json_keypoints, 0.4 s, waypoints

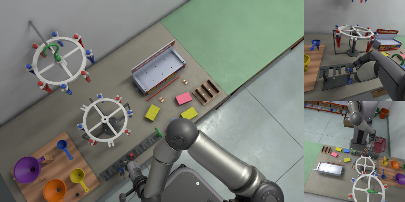R 423 93 104, 44 46 -77, 72 -69 0, 3, tips 14 28 105, 14 51 105, 5 37 58, -8 34 51. Base. Camera 331 9 1092, 21 -20 -96, -70 -72 0
{"arm": {"points": [369.4, 38.1, 196.4, 414.3, 101.5, 104.2, 431.1, 85.4, 104.3], "thumb": [13.5, 28.1, 104.6], "index": [13.5, 50.9, 105.3], "middle": [5.4, 37.1, 57.7], "ring": [-8.2, 34.0, 51.4]}, "base": [0.0, 0.0, 0.000]}

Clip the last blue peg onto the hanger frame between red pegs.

{"arm": {"points": [349.9, 49.0, 268.4, 405.6, 103.0, 176.3, 417.5, 87.0, 176.3], "thumb": [12.9, 31.9, 103.4], "index": [13.6, 47.5, 103.9], "middle": [5.4, 37.0, 58.3], "ring": [-8.2, 33.9, 52.0]}}
